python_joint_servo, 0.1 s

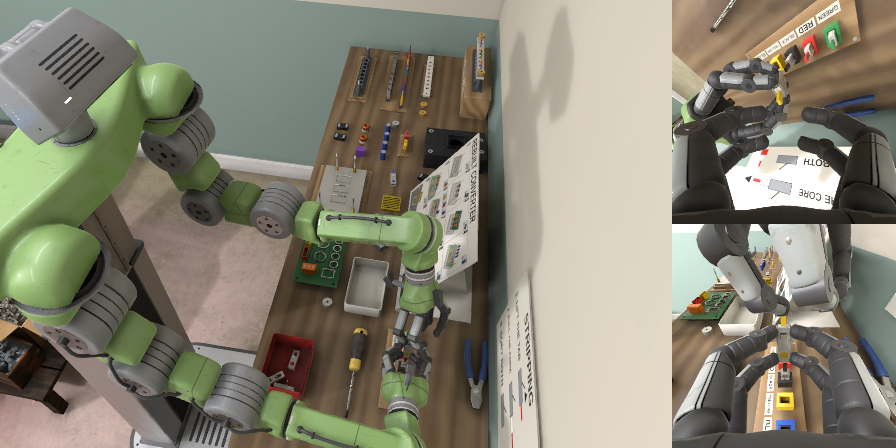R joints 6 19 38 30 108 -116 34, 604 -19 952, 1 94 -34, 100 -1 1, 10, tips 19 -13 146, 18 13 146, -18 13 146, -18 -13 146. L joints -11 13 72 22 59 -109 -73, 632 -8 995, 19 -44 -88, 56 79 -27, 33, tips 18 25 131, 18 -24 130, -18 -24 131, -18 23 130. Torso joints 720. Base. Camera 527 -522 1990, -10 62 -78, 99 17 0
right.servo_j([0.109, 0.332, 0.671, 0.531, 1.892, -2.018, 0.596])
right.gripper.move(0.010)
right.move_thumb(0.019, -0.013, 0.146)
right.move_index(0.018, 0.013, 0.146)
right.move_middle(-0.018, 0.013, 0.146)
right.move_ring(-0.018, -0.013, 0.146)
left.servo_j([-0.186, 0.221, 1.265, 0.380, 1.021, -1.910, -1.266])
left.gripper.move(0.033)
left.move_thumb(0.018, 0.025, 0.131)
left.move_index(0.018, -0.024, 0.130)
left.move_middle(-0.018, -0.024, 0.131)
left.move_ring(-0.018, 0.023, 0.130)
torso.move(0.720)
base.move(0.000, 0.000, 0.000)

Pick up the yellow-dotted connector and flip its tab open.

right.servo_j([0.108, 0.331, 0.672, 0.534, 1.889, -2.016, 0.593])
right.gripper.move(0.000)
right.move_thumb(0.019, 0.011, 0.133)
right.move_index(0.018, -0.022, 0.125)
right.move_middle(-0.018, -0.021, 0.125)
right.move_ring(-0.018, 0.020, 0.126)
left.servo_j([-0.189, 0.218, 1.250, 0.386, 1.008, -1.891, -1.277])
left.move_index(0.018, -0.025, 0.131)
